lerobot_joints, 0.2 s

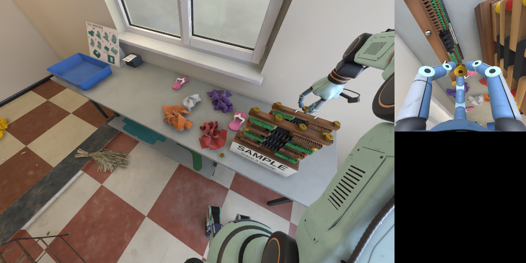R joints 22 30 73 5 69 -134, 531 -212 317, 2 2 -100, -34 94 1, 22, tips 0 -18 147, 16 10 147, -17 10 147. Torso joints 277. Base. Camera 40 218 774, 54 8 -84, 14 -99 0
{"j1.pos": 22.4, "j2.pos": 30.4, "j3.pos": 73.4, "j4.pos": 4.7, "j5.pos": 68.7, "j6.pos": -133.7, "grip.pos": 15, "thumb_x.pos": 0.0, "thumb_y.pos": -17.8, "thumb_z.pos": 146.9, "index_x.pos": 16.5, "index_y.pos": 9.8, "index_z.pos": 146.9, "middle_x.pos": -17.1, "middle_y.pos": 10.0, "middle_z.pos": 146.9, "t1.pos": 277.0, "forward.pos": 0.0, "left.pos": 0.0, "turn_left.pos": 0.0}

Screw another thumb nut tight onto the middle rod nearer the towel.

{"j1.pos": 22.5, "j2.pos": 30.4, "j3.pos": 73.4, "j4.pos": 4.8, "j5.pos": 68.7, "j6.pos": -133.8, "grip.pos": 5, "thumb_x.pos": 0.0, "thumb_y.pos": -7.2, "thumb_z.pos": 142.5, "index_x.pos": 3.5, "index_y.pos": 1.9, "index_z.pos": 140.6, "middle_x.pos": -3.8, "middle_y.pos": 2.4, "middle_z.pos": 140.5, "t1.pos": 277.1, "forward.pos": 0.9, "left.pos": 1.1, "turn_left.pos": 0.0}
